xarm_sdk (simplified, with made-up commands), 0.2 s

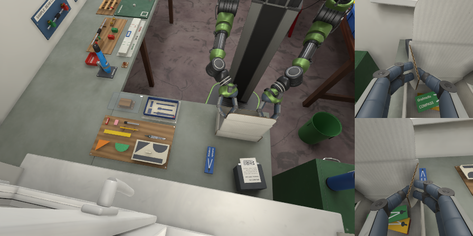R 549 -50 181, 83 25 -50, 29 -96 0, 0, tips 0 -10 145, 12 8 145, -12 4 145. L 508 135 181, 86 12 -50, 14 -99 0, 0, tips 0 9 144, 12 -9 146, -12 -5 144. Base. Camera 1027 -81 974, -42 -20 -89, -39 92 -3
right.set_servo_cartesian([548.9, -50.0, 180.9, 179.7, -60.3, 17.0])
right.set_gripper_position(0)
right.move_thumb(0.0, -10.3, 144.6)
right.move_index(11.5, 7.9, 145.3)
right.move_middle(-11.5, 3.7, 144.7)
left.set_servo_cartesian([508.1, 134.6, 181.0, 179.7, -60.1, 8.3])
left.set_gripper_position(0)
left.move_thumb(0.0, 8.8, 144.0)
left.move_index(11.5, -8.8, 145.9)
left.move_middle(-11.5, -5.3, 143.7)
base.move(0.0, 0.0, 0.0)

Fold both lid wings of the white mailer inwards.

right.set_servo_cartesian([547.4, -44.8, 180.1, 179.8, -60.3, 17.5])
right.move_thumb(0.0, 3.9, 137.6)
right.move_index(11.5, -7.9, 138.7)
right.move_middle(-11.5, -1.5, 142.4)
left.set_servo_cartesian([509.1, 129.8, 180.9, 179.6, -60.0, 7.8])
left.move_thumb(0.0, -5.5, 136.4)
left.move_index(11.5, 6.8, 139.8)
left.move_middle(-11.5, 0.0, 142.4)
base.move(-0.1, 0.2, 0.0)
